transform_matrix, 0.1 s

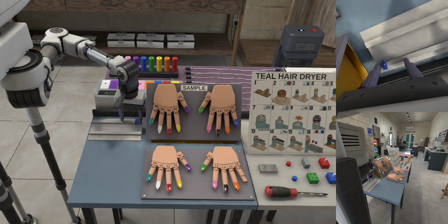R 508 185 886, 0 0 -100, -100 5 0, 64. Base. Camera 722 -694 1665, -6 77 -64, 100 9 2
matrix: -0.047 -0.999 -0.002 0.508 -0.999 0.047 -0.005 0.185 0.005 0.002 -1.000 0.886; gripper: 0.064
base: 0.000 0.000 0.000

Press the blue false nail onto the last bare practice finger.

gripper: 0.024
